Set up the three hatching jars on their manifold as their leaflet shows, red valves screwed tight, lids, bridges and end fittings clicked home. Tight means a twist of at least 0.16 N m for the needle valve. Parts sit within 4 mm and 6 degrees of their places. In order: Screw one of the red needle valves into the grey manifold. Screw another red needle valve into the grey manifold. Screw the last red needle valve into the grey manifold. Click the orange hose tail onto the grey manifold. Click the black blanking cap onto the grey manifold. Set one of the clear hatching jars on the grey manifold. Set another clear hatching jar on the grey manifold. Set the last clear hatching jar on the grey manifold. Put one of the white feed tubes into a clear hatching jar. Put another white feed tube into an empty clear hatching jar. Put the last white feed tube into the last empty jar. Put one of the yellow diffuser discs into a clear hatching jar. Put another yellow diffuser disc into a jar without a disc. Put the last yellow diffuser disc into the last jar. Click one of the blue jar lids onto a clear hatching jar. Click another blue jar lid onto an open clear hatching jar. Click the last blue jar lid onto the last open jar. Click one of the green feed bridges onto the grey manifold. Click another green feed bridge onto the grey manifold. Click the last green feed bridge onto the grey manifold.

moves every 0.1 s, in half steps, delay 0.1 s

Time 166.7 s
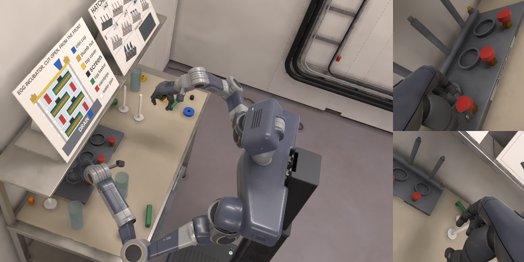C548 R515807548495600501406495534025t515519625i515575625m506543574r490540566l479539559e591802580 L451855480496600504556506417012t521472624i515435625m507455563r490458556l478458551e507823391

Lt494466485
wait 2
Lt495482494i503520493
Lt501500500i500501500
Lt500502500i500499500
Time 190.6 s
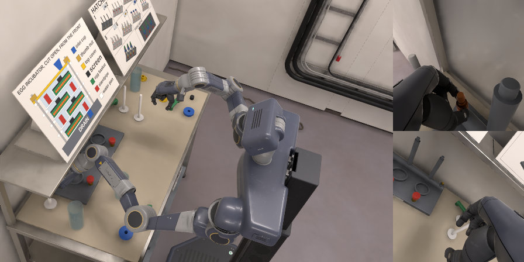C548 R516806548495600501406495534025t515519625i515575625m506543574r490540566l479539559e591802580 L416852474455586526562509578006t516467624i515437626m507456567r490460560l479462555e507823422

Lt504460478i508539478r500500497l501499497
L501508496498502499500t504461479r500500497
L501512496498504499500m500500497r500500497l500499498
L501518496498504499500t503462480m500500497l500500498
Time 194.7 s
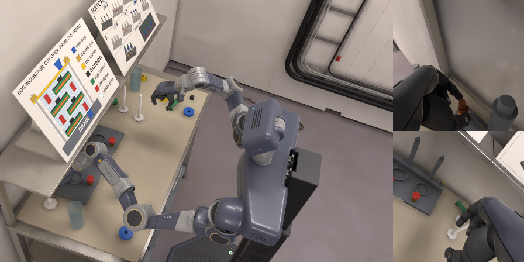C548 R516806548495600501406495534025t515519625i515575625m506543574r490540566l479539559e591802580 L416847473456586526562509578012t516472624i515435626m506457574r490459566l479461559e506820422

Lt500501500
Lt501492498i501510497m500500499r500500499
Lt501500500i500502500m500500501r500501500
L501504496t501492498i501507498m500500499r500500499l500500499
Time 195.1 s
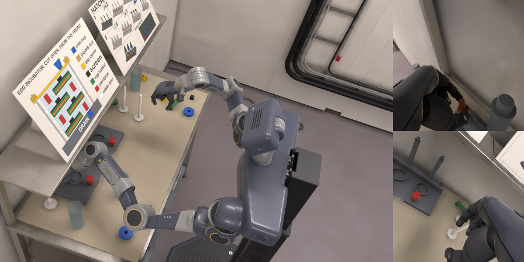C548 R516806548495600501406495534025t515519625i515575625m506543574r490540566l479539559e591802580 L416847474456586526562509578006t515469624i516440625m506457574r490459566l479461559e506820422

L501508496t501487496i502512495m500500497r500500497l500500497
L501510496i502513495
L501512496500502500500t500490498i501510497m500500497r500500497
L501516496i502510497m500500497r500500497l501499498
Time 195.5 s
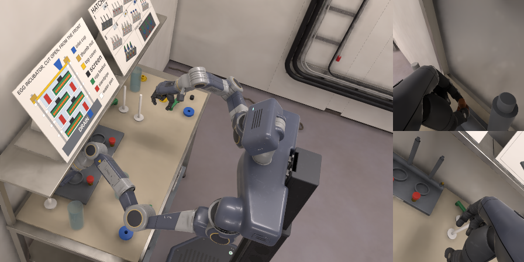C548 R516806548495600501406495534025t515519625i515575625m506543574r490540566l479539559e591802580 L416848473456586526562509578002t516466623i516443624m506457571r490460564l479461557e506821422

L501520496t500492498i502510497m500500497l501499498
L501522498t498495498i501507497m500500497r500500497l501499498
L501526498t498497499i500505499m500500497r500499497l500500498
L501530498t497499500i500503499m500500497l500500498
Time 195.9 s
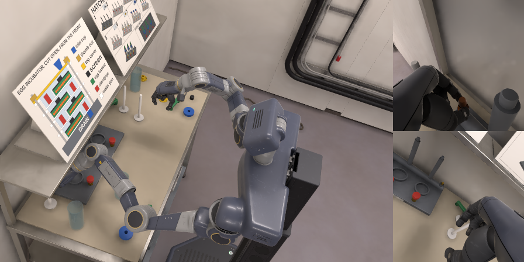C548 R516806548495600501406495534025t515519625i515575625m506543574r490540566l479539559e591802580 L416849473455585526563509577001t517465623i516442625m506456568r490460561l479460554e507821422

L501534496i500504499m500499498
L499538496t498499500r500499499
L499542496i500503499m500500501r500499500l500500501
L499546497r500500501
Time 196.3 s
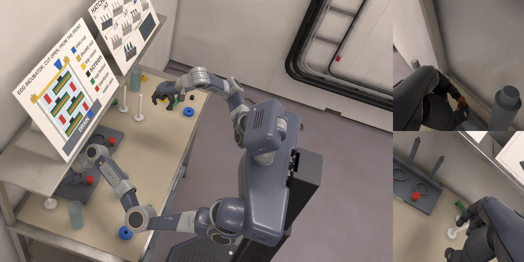C548 R516806548495600501406495534025t515519625i515575625m506543574r490540566l479539559e591802580 L416849473454585527563510577002t518465623i516442625m506456565r490459558l479460553e507822422

L496502499501500498500t498497499i501506498
L499502497499498496500t498494499i501508498m500500499r500499499l500499499
Lm500499498
Lm500499497r500499498l500499498
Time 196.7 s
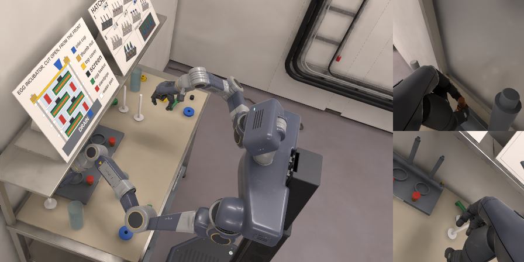C548 R515807548495600501406495534025t515519625i515575625m506543574r490540566l479539559e591802580 L415849474455585527563509577002t517466623i516442624m507456566r490458559l478459553e507822422

Lt500493498r499499498
hold
L501504496t500496499i501506498
L501498496499500497500t500498500i501505499m500500501
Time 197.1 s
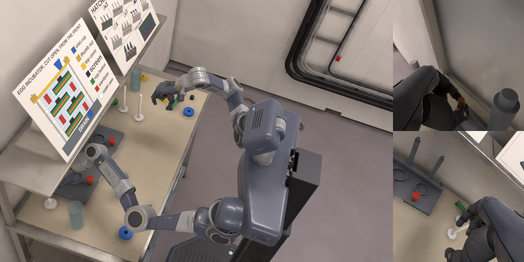C548 R516806548495600501406495534025t515519625i515575625m506543574r490540566l479539559e591802580 L416849474455585527563509577002t517465623i516442625m507455563r490457557l478458551e507822422

L501492496t499499500i500503500m500501502r500501502l501501501
L501486498t499499500i500502500m500501503r500502503l501501502
L501480498t500499500i500501500m500501504r500502504l501501503
L503478497t500499500m500500504r500501503l500501503
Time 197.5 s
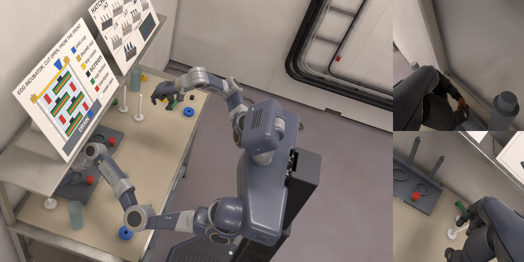C548 R515807548495600501406495534025t515519625i515575625m506543574r490540566l479539559e591802580 L415848473456586526563509577004t516467624i516441626m507456565r490458558l478459552e506821422

L503482497t500499500m500500504r500500503l500501503
Li500501499r500500502
Lt500498499i500502499m500500502r500500502l501500502
hold
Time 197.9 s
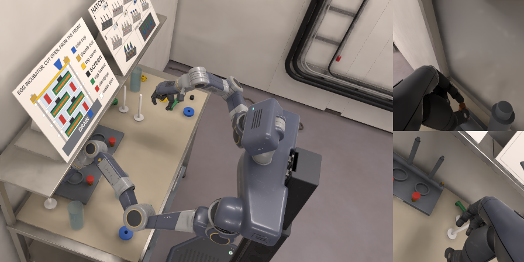C548 R516806548495600501406495534025t515519625i515575625m506543574r490540566l479539559e591802580 L416845473456586526563509577004t516468625i516441625m507456570r490459562l478460556e506820422

Li500502500m500500502r500501501
Lt500499500i500501500m500500501
L503498497m500500499r500500499
Lt500501500i500499499m500500499r500499499
Lt500503500i500497500
Lt500504500i499496500
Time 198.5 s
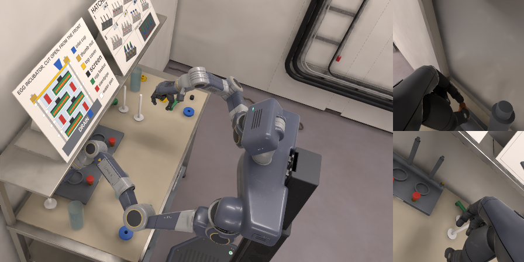C548 R516806548495600501406495534025t515519625i515575625m506543574r490540566l479539559e591802580 L416845473456586526563509577005t516468624i516441625m507456571r490459563l479460557e506820422

Lt500505500i499494500
Lt500507500i500491500m500500502r500500502l500500501
Li500492500
Ll500500502
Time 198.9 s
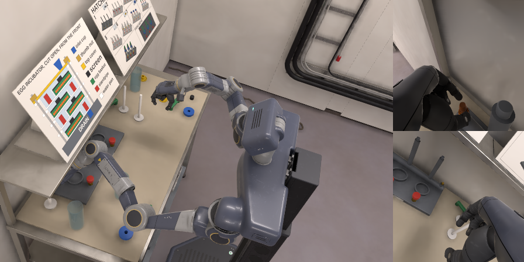C548 R516806548495600501406495534025t515519625i515575625m506543574r490540566l479539559e591802580 L416845473456586526563509577015t516474624i515433625m507456572r490459564l479460558e506820422

Lt499502500m499500502r500501501
Lr500501501l500501501
Li500499500r500501501
Lr500500501
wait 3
L503508499
L503516499
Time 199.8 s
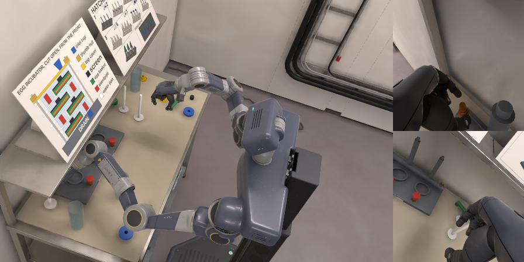C548 R516806548495600501406495534025t515519625i515575625m506543574r490540566l479539559e591802580 L416845473456586526563509577020t515477624i516429625m506456574r490460566l478461559e506820422

L503520499
L501520498
L501520496
L503518497
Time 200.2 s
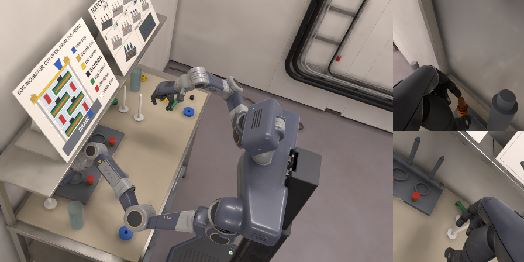C548 R516806548495600501406495534025t515519625i515575625m506543574r490540566l479539559e591802580 L416849474456586526563509577020t515477624i516429625m506456574r490460566l478461559e507821423

L503510497
hold
hold
Lt500496500i499503500
L501498498t500495500i499504500
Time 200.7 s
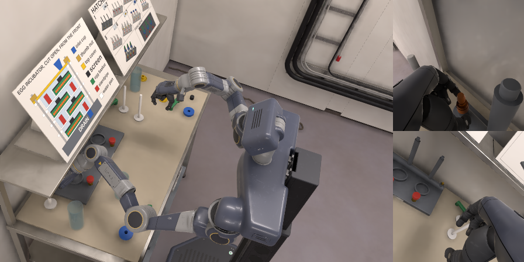C548 R516806548495600501406495534025t515519625i515575625m506543574r490540566l479539559e591802580 L416852474456586526563509577020t515477624i515429625m506456574r490460566l478461559e507823422

hold
Lt500496500i500505500
Lt500496500i500505500
Li500505500
